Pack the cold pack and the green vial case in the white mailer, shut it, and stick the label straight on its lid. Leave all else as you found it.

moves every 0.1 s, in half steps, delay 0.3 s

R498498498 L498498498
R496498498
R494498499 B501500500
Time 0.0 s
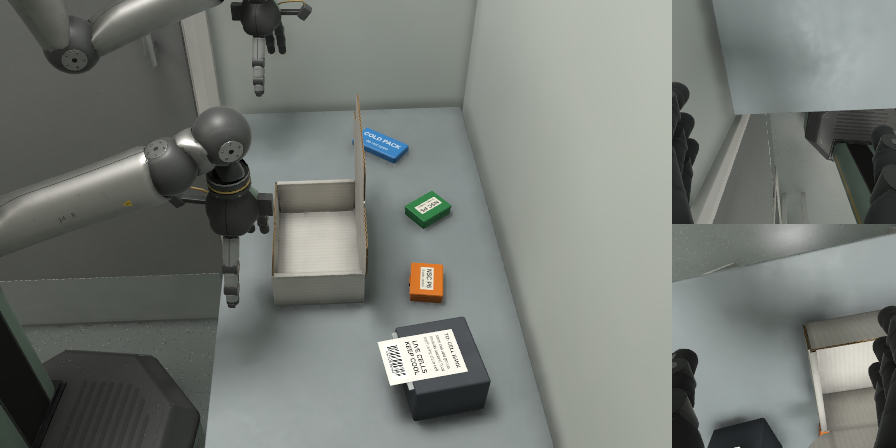C545 R461697431500600500508500600126t500425645i523574647m500574647r477574647e378657403 L463687552501600500492500400126t500576645i523426647m500426647r477426647e381658523

R492498501 B503499500
R492500501 B504498501
R490500501 B505498501
R486500502 B506498501
R481498504 B508497501
R481498506 B509496501
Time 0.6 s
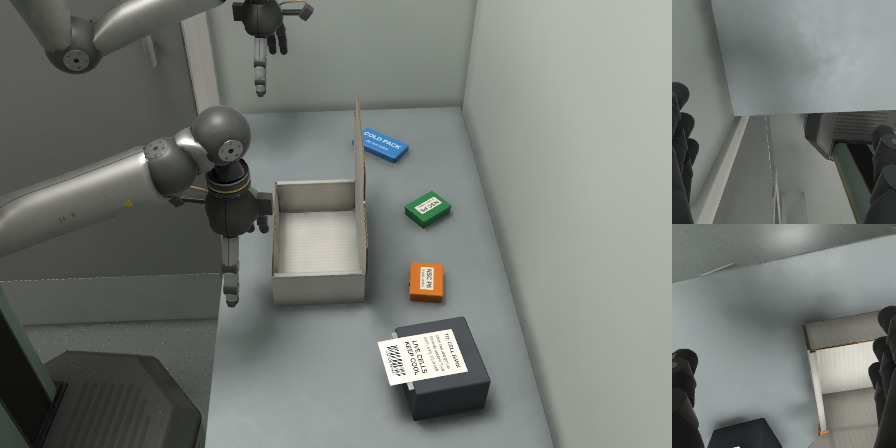C545 R461697431500600500507500600126t500425645i523574647m500574647r477574647e378658402 L464688552500600500492500400126t500576645i523426647m500426647r477426647e383658522

R479498506 B510496501
R477500503500502500500 B510496501
R475500505 B511496501
R475498509 B512496501
R473498509 B513495502
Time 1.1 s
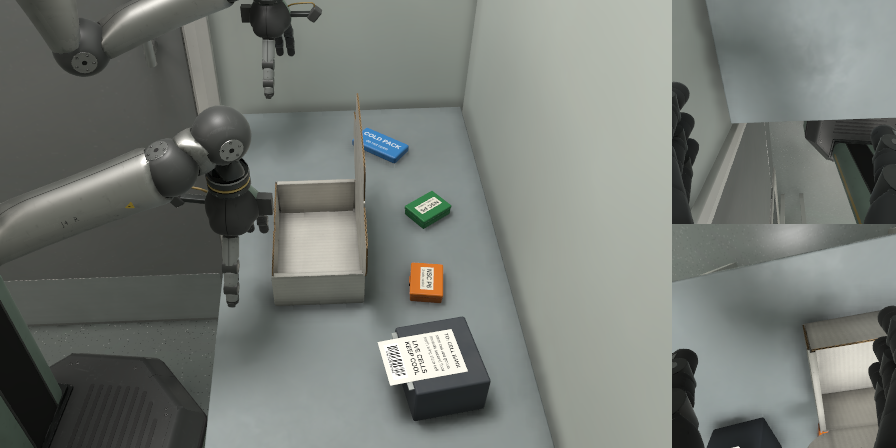C545 R461697431500600500508500600126t500425645i523574647m500574647r477574647e379659399 L468688550500600500493500400126t500576645i523426647m500426647r477426647e387658520

R471500508 B514495502
R471500508 B515495502
R469498508 B515495502
R469498508500502500500 B515494502
R469498510 B515494502
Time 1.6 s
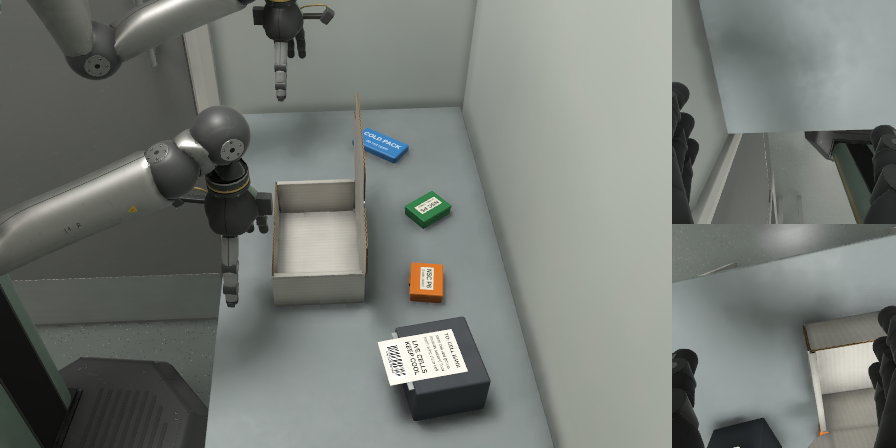C545 R461697431500600500507500600126t500425645i523574647m500574647r477574647e381660395 L475687547501600500493500400126t500576645i523426647m500426647r477426647e394658517

R467500510 B516494502
R469500508 B516494502
R467500510 B516494502
R469498510 B515494502
R469498508 B515494502
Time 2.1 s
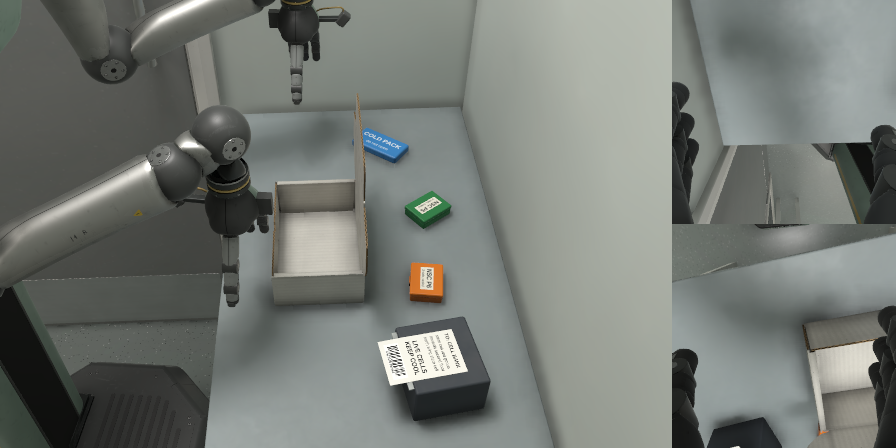C545 R461697431500600499507501600126t500425645i523574647m500574647r477574647e383660391 L481687545501600500494500400126t500576645i523426647m500426647r477426647e400658515

R469500508502502500500 B515495501
R469498508 B515495501
R471498508 B514495502
R473500509 B513495502
R475500507 B512495502
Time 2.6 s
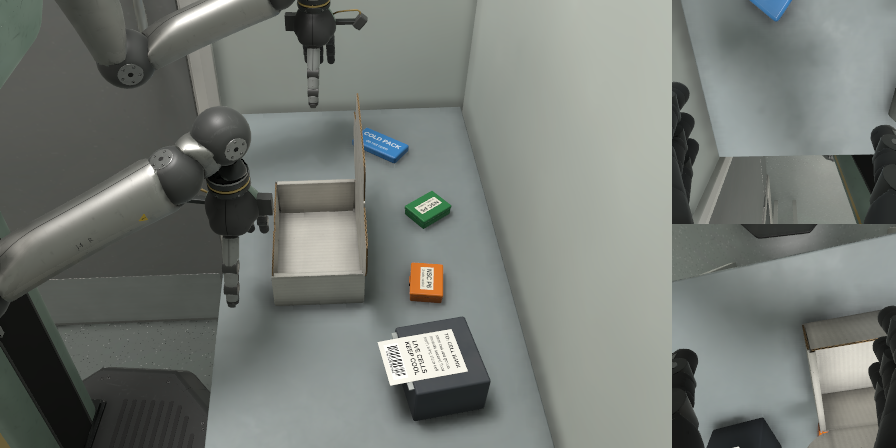C545 R462697431500600500508500600126t500425645i523574647m500574647r477574647e387661385 L490687542501600500495500400126t500576645i523426647m500426647r477426647e409658511

R475498507 B511496501
R475498505 B511496501
R479498506500502500500 B510496501
R481500506 B509497501
R484500502 B508497501
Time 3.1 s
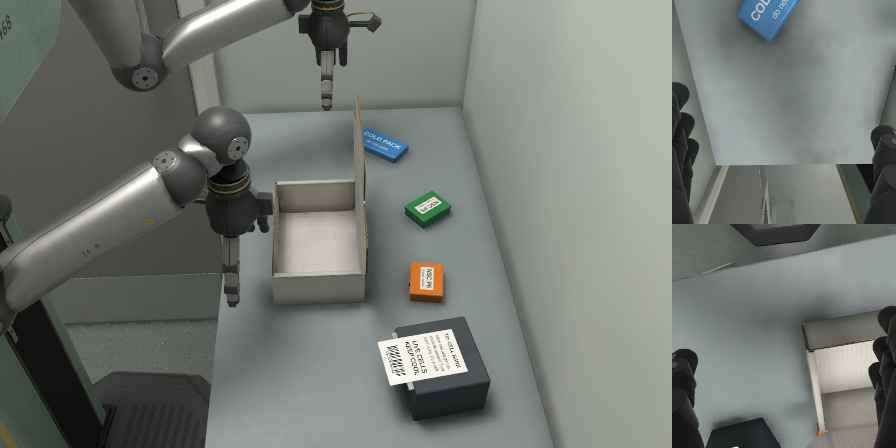C545 R461697431500600500507500600126t500425645i523574647m500574647r477574647e391661380 L495687540501600500495500400126t500576645i523426647m500426647r477426647e415658508

R486498502 B506498501
R488498503 B505498501
R490498503 B504499501
R494498501 B503499500
R496498500
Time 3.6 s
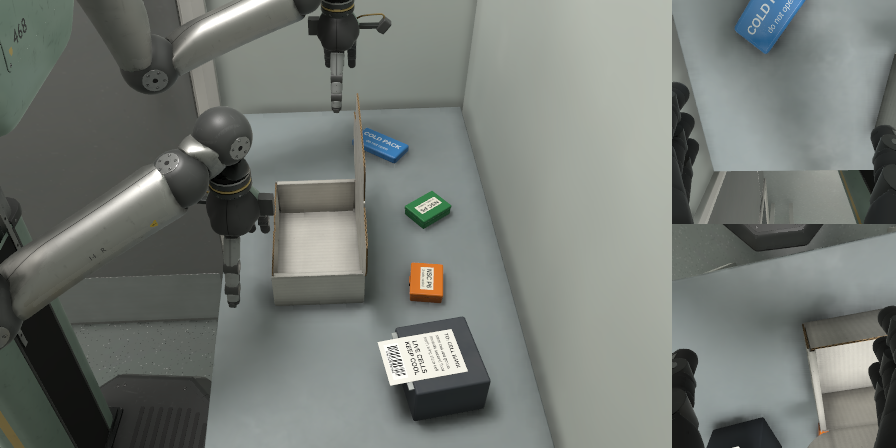C545 R462697431500600500507500600126t500425645i523574647m500574647r477574647e393661377 L499688539500600500496500400126t500576645i523426647m500426647r477426647e418658507

hold
R496500498
hold
hold
hold
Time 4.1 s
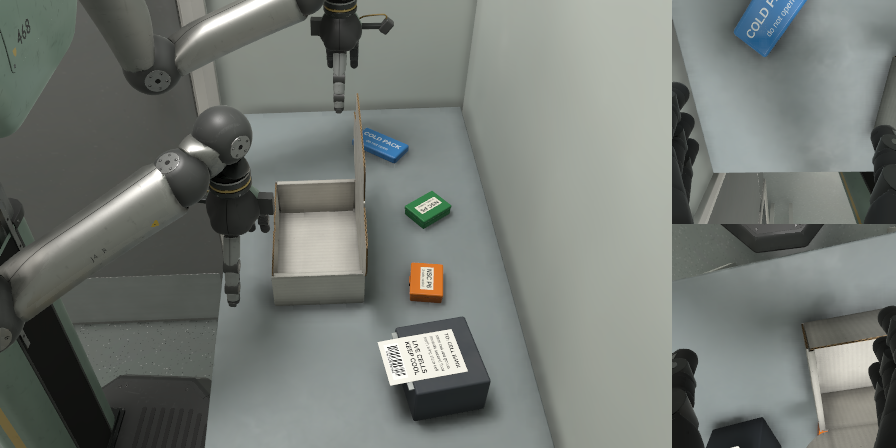C545 R462697431500600500507500600126t500425645i523574647m500574647r477574647e394661376 L500687538501600500496500400126t500576645i523426647m500426647r477426647e420658506

R503496492498490484500t500503500i500497500m500497500r500497500 L513488492502508498500t500497500i500503500m500503500r500503500
R508494487494478465500t500506500i500494500m500494500r500494500 L532476484504516497500t500493500i500507500m500507500r500507500
R508494485494464451500t500509500i500491500m500491500r500491500 L556460473515530492500t500490500i500510500m500510500r500510500
R508496487495454445500t500510500i500490500m500490500r500490500 L575450465526542485500t500489500i500510500m500510500r500510500
R504498486497454455500t500510500i500489500m500489500r500489500 L575452465532546482500t500490500i500510500m500510500r500510500
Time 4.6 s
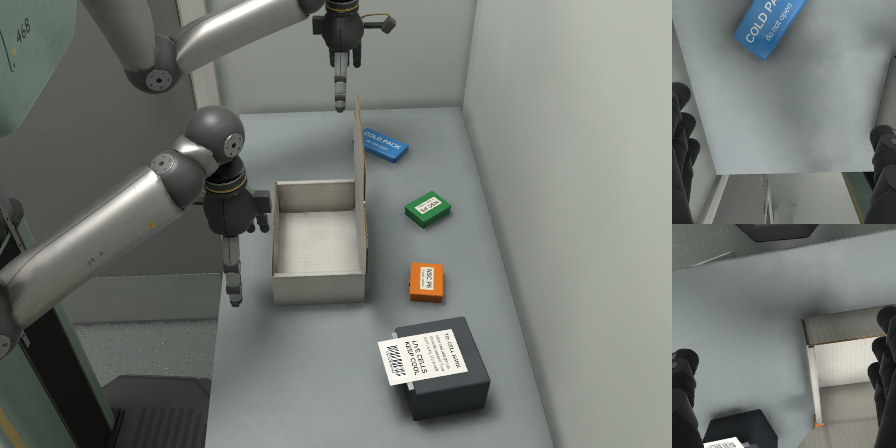C545 R463696431513599498499502600125t500428645i523570647m500570647r477570647e396661367 L503685537502600501490501401125t500573645i523429647m500429647r477429647e422658507

R501500488496456469500t500508500i500489500m500489500r500489500e610442409 L568458468537546480500t500492500i500510500m500510500r500510500
R500500496497458475500t500506499i500489499m500489499r500489499e610438443 L560464473537544478500t500494500i500511500m500511500r500511500
R500500496496460481500t500506499i500489499m500489499r500489499 L551468478537540480500t500494500i500511500m500511500r500511500
R503500494493464489500t500506500i500489500m500489500r500489500 L543476479536536484500t500494500i500510500m500510500r500510500
R502502496493464491500t500508499i500489500m500489500r500489500 L541480479536536486500t500493499i500504500m500504500r500504500
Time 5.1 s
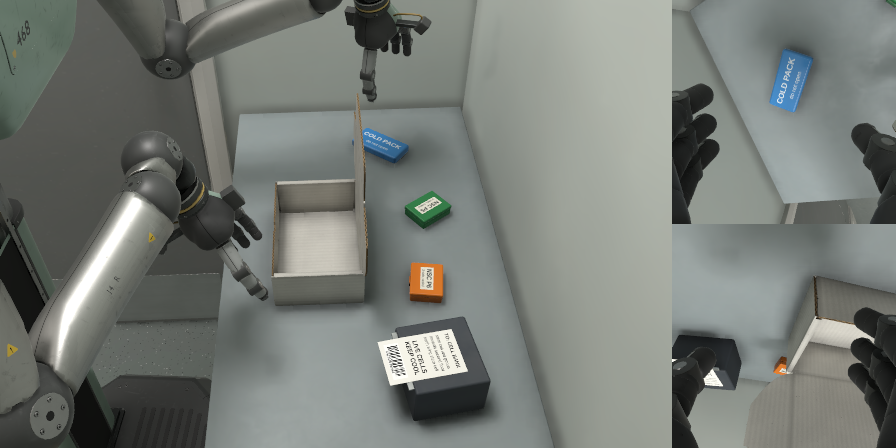C545 R465696428547588506465512593099t500440646i523556647m500556647r477556647e421650339 L521674529520595525457531415098t500560646i523444647m500444647r477444647e426655514

R503502494493460493500t500509499i500489500m500489500r500489500e611408500 L539480481534534488500t500492499i500504500m500504500r500504500
R505502493490450497500t500510500i500488500m500488500r500488500 L538482483535534490500t500495500i500501500m500501500r500501500
R507504491486442498500t500510500i500488500m500488500r500488500 L538486483539536491500t500493501i500506500m500506500r500506500
R511504491481434506500t500510500i500488500m500488500r500488500 L536490484539536493500t500500499i500501500m500501500r500501500
R515502492474424517500t500510500i500488500m500488500r500488500 L534490484541536497500t500497500
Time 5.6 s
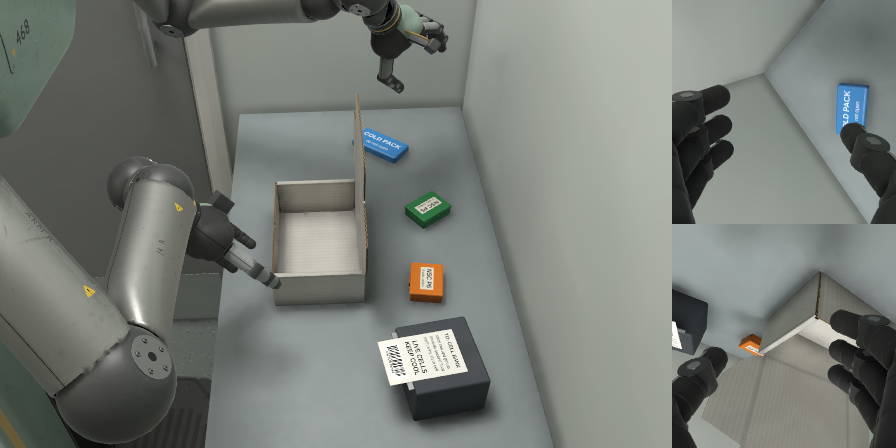C545 R466696427551584519435523573073t500449645i523539646m500539646r477539646e452629333 L534668525543578545440562450079t500551645i523454647m500454647r477454647e428646533

R515502494471428527500t500510500i500489500m500489500r500489500e539440525 L532492484540534499500t500495500i500502500m500502500r500502500
R514500498468442532500t500511500i500495500m500495500r500495500e553440559 L530494486540532501500t500486499i500507499m500507499r500507499
R516500502466462532500t500512500i500496500m500496500r500496500e552452583 L526502489537532507500t500500499i500499500m500499500r500499500
R515500506466476528500t500512500 L523504491539532509500t500502500
R511500507469486520500t500506500i500499500m500499500r500499500 L523508493547536514500t500505500
